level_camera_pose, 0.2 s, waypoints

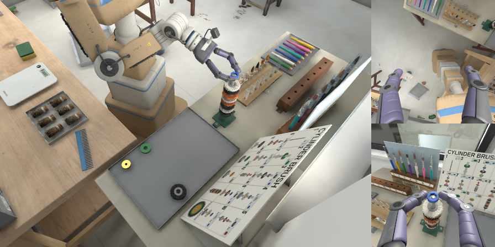R 158 554 559, 80 41 -44, -49 0 -87, 22, tips 0 -20 146, 0 19 146. L 197 325 1037, 0 100 0, -37 0 -93, 126, tips 0 75 146, 0 -74 147. Base. Camera 804, 0 83 55, 100 -1 0
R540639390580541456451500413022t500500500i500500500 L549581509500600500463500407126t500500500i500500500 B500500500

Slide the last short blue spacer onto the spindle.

R539644390581540457453500412007t500503499i500495499 B500500501
